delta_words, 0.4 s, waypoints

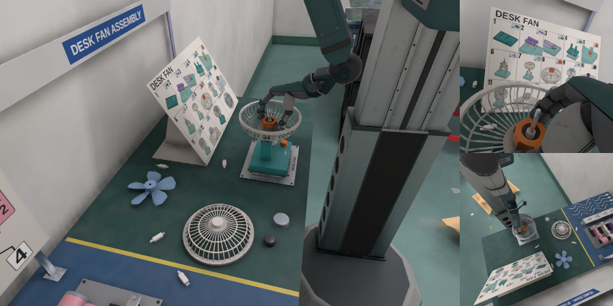R 97 454 702, -41 88 -22, -65 -12 75, 48, tips 15 15 124, 21 78 125, 4 79 125. Base. Camera 608, -2 63 78, 100 4 0

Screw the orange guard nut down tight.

R left 1 near 3 tipaway 23 ccw 31 tipright 19 close 1t500500500m500500500 B500500500
